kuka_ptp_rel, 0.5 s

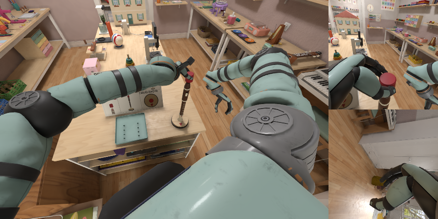R joints 59 79 -108 73 -113 114 -93, 224 -553 934, -44 41 -80, -73 -68 6, 41, tips 12 13 104, 18 66 105, 3 66 105. L joints 97 -6 -77 66 61 -41 122, 370 -372 1173, -26 -72 -65, -94 34 0, 29, tips 13 -18 104, 17 -59 106, 3 -59 105. Torso joints 375. Base. Head -33 52. Camera 67 -45 1498, 50 -33 -80, -54 -84 1

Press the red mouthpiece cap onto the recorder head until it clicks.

R: GRIP(40.6)
L: PTP_REL {A1 3.52, A2 -0.89, A3 -5.52, A4 -0.74, A5 -0.47, A6 1.52, A7 3.52}
L: GRIP(13.9)
L: SET_thumb({thumb_x -0.1, thumb_y -4.6, thumb_z -1.9})
L: SET_index({index_x 0.4, index_y 3.4, index_z -1.6})
L: SET_middle({middle_x 0.8, middle_y 1.5, middle_z -0.5})
